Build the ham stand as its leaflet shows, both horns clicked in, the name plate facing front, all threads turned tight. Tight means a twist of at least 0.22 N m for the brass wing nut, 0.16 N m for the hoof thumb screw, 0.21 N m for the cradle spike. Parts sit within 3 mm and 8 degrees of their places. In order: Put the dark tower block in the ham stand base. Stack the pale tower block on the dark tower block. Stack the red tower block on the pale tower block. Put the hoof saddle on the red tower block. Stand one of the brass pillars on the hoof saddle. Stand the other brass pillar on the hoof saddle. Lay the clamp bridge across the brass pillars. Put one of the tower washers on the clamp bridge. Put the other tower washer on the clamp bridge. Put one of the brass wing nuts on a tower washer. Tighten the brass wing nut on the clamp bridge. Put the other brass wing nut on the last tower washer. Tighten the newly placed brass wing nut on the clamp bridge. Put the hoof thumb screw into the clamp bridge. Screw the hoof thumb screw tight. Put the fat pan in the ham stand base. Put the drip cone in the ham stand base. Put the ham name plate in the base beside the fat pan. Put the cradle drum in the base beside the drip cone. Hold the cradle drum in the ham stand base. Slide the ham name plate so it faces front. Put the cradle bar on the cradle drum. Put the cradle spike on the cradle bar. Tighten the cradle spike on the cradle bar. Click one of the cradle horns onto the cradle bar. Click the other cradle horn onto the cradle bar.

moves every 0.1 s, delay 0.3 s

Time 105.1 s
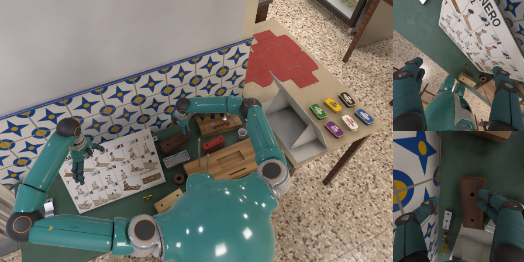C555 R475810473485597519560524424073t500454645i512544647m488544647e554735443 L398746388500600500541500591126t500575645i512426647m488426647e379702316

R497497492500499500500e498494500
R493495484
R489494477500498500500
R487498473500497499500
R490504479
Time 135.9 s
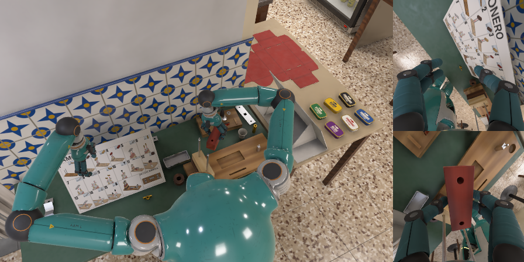C555 R520778440520598493592479467037t500473645i512527646m488527646e583718441 L397746388500600500516500599059t500539645i512462646m488463646e380699316

R498458466499471501500e495467492
R499462468499476501500e496468490
R499475474499484500500e495475492
R499484481500491500500
R499495490
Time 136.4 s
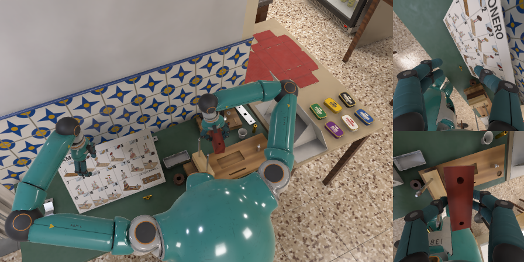C555 R519754421517598506594482529037t500473645i512527646m488527646e581700437 L397746388500600500516500599059t500539645i512462646m488463646e380699316

R500498497
hold
hold
hold
R491501501500500499500
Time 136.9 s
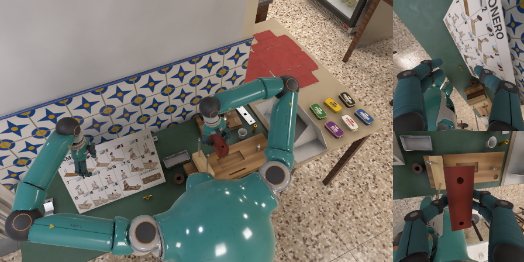C555 R519748414517598508590482540037t500473645i512527646m488527646e580696435 L397746388500600500516500599059t500539645i512462646m488463646e380698316

R481502502
R475503502500499498500
R474503503501498497500e470493501
R477502503e474487496
R482502502501500499500e481491497
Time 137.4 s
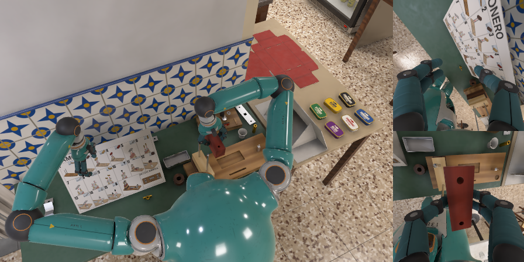C555 R514749414518598507589481540037t500473645i512527646m488527646e575696436 L397746388500600500516500599059t500539645i512462646m488463646e380698316

R490504501
R497506501
R500507500
R500509499
R500510499
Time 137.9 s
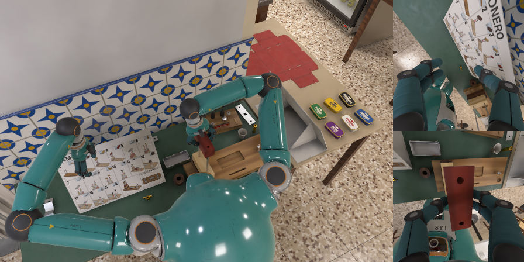C555 R505751415521597509588477541037t500473645i512527646m488527646e563693436 L397746388500600500516500599059t500539645i512462646m488463646e380699316

R500509500
hold
hold
R500500500
hold
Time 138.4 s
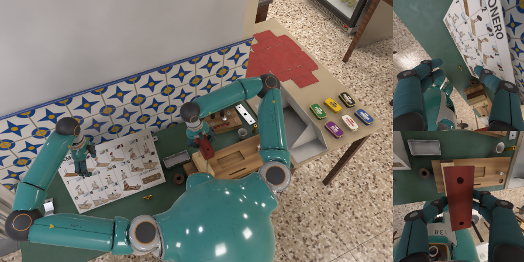C555 R505756415521597509588478541037t500473645i512527646m488527646e563695437 L397746388500600500516500599059t500539645i512462646m488463646e380699316

R500501500
R500509500
R500520500
R500531500
R500538501
R500541501e494520506
R500542501e493521505
